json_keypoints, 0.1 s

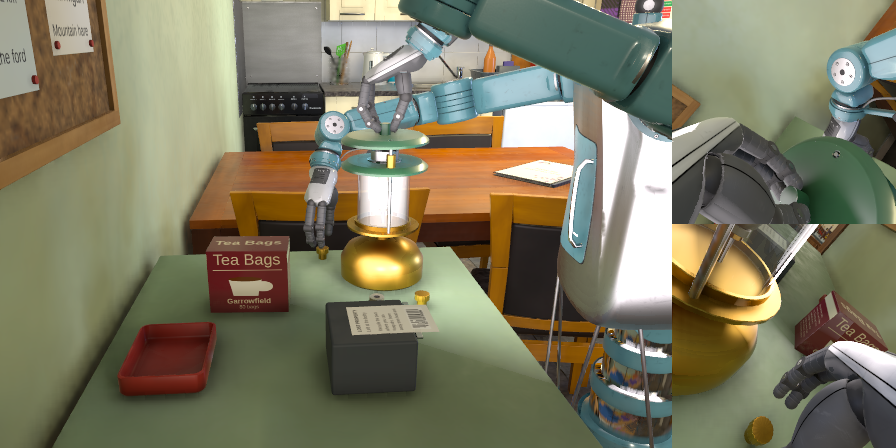R 598 -78 50, -1 0 -100, 9 100 0, 52, tips 15 13 124, 24 80 125, 7 80 125. L 468 -25 288, 0 0 -100, -100 -8 0, 11, tips 16 -33 124, 24 -59 125, 7 -59 125. Base. Camera 312 959 441, 23 -92 -32, -97 -24 0
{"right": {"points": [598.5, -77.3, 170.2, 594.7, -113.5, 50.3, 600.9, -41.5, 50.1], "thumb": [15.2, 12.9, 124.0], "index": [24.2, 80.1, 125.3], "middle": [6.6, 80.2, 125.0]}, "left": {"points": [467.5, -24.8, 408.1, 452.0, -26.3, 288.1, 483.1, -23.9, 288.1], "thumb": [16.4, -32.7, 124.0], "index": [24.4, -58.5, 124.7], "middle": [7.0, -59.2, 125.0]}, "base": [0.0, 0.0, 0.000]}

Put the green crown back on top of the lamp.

{"right": {"points": [598.5, -77.3, 170.2, 594.7, -113.5, 50.2, 600.9, -41.5, 50.1], "thumb": [15.3, 12.9, 124.1], "index": [24.1, 80.3, 125.3], "middle": [6.6, 80.3, 124.9]}, "left": {"points": [467.6, -24.8, 401.9, 457.5, -25.9, 281.9, 477.5, -24.4, 281.9], "thumb": [16.0, -53.6, 116.3], "index": [22.0, -48.3, 120.8], "middle": [5.9, -46.8, 119.2]}}
